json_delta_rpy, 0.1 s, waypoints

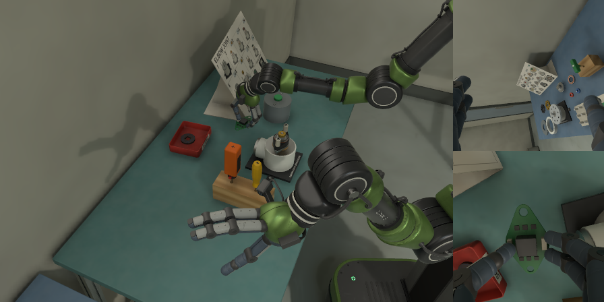R 643 -395 931, 8 -5 -100, -81 57 -10, 33, tips 0 -24 145, 12 27 146, -12 26 147. L 717 391 1312, 92 25 -32, -31 -8 -95, 126, tips 0 75 145, 12 -74 147, -12 -74 147. Base. Camera 696 751 1888, 1 -72 -70, -100 -1 0

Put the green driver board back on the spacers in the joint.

{"right": {"position": {"x": -22.7, "y": 20.7, "z": 32.4}, "rotation": {"roll": 0.0, "pitch": 0.1, "yaw": 2.5}, "grip": 0.14, "thumb": {"thumb_x": 0.0, "thumb_y": 8.5, "thumb_z": -2.3}, "index": {"index_x": 0.0, "index_y": -6.4, "index_z": -1.6}, "middle": {"middle_x": 0.0, "middle_y": -7.4, "middle_z": -1.6}}, "left": {"position": {"x": 0.2, "y": 0.1, "z": 0.0}, "rotation": {"roll": 0.0, "pitch": 0.2, "yaw": -0.2}}, "base": {"forward": 0.2, "left": 0.0, "turn_left": 0.0}}
